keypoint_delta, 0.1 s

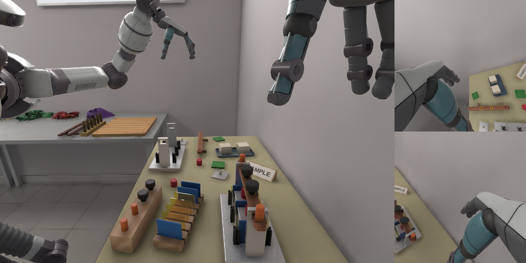R 153 31 247, 0 100 0, 93 0 37, 119, tips 21 -14 152, 30 130 154, 6 130 155. L -90 -20 1052, 0 100 0, -93 0 -37, 119, tips 21 14 152, 30 -130 154, 6 -130 154. Base. Camera 461, -1 32 95, 100 2 0

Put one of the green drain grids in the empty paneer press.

R500500500t500500500 L509506495499500503501501500 B500500500
